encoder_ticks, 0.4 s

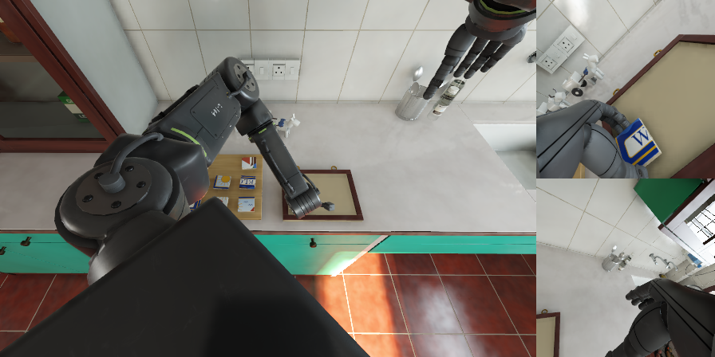R joints 137 -1 -116 79 105 -67 76, 530 93 467, 0 0 -100, 100 0 0, 81, tips 13 -10 103, 18 89 104, 3 90 105, -11 90 102, -24 88 86. L joints 83 39 -136 116 32 -80 149, 415 238 30, 0 1 -100, -69 -72 -1, 52, tips 13 -8 105, 20 -73 106, 5 -73 105, -8 -35 51, -18 -34 46. Torso joints 812. Base. Head 46 55. Camera 104 54 658, 40 41 -82, 72 -70 0
3605,2032,732,2952,3248,1286,2908,81,13,-10,103,18,89,104,3,90,105,-11,90,102,-24,88,86,2992,2492,505,3367,2413,1134,3739,52,13,-8,105,20,-73,106,5,-73,105,-8,-35,51,-18,-34,46,812,0,0,2048,2571,2674

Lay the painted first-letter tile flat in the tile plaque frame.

3605,2032,732,2953,3248,1286,2908,81,13,-10,103,18,89,104,3,90,105,-11,90,102,-24,88,86,2985,2493,503,3363,2406,1136,3742,37,13,-12,105,20,-71,106,5,-71,105,-8,-35,51,-18,-34,46,812,0,0,2048,2570,2674
